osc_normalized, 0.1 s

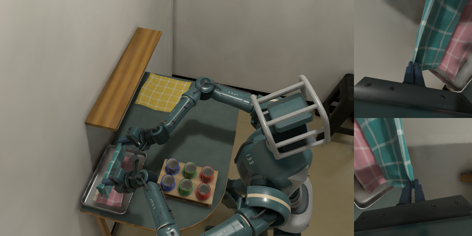R 650 20 916, 84 1 -55, 55 1 84, 9. L 641 220 919, 84 1 -54, -54 -1 -84, 2. Base. Camera 242 720 2064, 15 -61 -78, -97 -26 2

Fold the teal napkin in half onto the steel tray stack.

[0.033, 0.013, -0.010, -0.003, -0.019, -0.001, 0.92, 0.035, 0.013, -0.012, 0.004, -0.017, -0.001, 1.00, 0.000, 0.000, 0.000]
